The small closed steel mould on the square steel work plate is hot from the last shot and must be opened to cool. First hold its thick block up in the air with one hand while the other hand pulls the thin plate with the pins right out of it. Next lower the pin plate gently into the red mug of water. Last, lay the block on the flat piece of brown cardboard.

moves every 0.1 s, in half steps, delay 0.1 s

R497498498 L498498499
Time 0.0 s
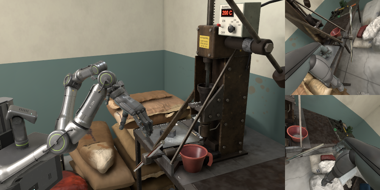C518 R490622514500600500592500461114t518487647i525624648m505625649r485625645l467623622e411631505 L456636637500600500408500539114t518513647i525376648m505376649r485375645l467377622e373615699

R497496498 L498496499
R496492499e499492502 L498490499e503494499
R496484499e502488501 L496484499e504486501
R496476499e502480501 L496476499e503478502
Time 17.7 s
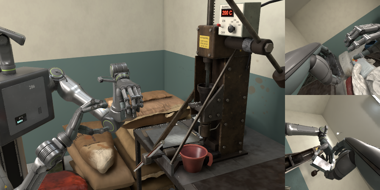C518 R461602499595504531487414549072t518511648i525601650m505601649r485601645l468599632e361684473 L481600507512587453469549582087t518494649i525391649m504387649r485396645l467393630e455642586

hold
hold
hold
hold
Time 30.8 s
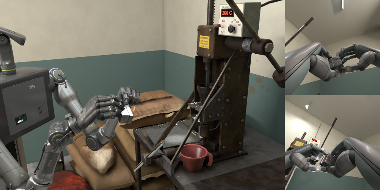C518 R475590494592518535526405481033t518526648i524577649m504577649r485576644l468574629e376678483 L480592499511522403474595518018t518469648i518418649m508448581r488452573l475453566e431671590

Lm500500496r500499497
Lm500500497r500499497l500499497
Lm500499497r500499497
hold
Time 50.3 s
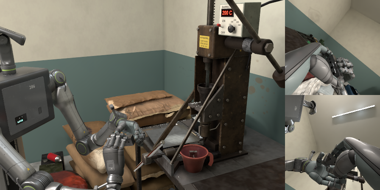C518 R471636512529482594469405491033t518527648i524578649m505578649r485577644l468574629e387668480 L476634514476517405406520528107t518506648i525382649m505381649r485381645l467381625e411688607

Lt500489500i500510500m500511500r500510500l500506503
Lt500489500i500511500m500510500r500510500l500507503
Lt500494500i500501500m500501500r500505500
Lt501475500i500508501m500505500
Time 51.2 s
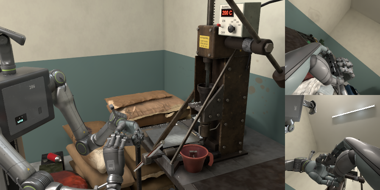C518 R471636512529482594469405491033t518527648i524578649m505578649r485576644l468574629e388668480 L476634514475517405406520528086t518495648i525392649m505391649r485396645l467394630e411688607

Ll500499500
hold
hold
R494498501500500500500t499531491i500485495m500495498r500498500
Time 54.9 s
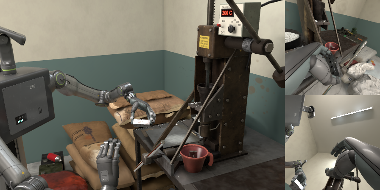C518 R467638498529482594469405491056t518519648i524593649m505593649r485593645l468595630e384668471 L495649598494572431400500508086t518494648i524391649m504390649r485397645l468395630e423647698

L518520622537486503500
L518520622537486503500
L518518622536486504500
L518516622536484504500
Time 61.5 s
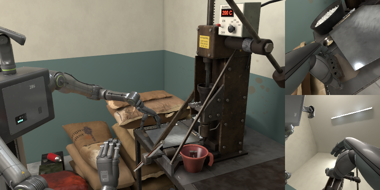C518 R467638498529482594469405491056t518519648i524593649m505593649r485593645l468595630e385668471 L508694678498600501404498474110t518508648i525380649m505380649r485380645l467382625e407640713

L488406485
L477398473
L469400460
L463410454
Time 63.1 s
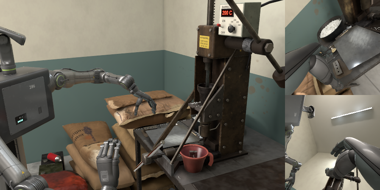C518 R467638498529482594469405491056t518519648i524593649m505593649r485593645l468595630e385668471 L499663667498600501404498474110t518508648i525380649m505380649r485380645l467383625e412610720

hold
hold
hold
hold
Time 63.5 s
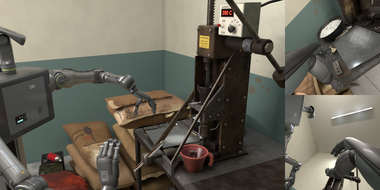C518 R467638498529482594469405491056t518519648i524593649m505593649r485593645l468595630e385668471 L499663667498600501404498474110t518508648i525380649m505380649r485380645l467383625e412610720

done
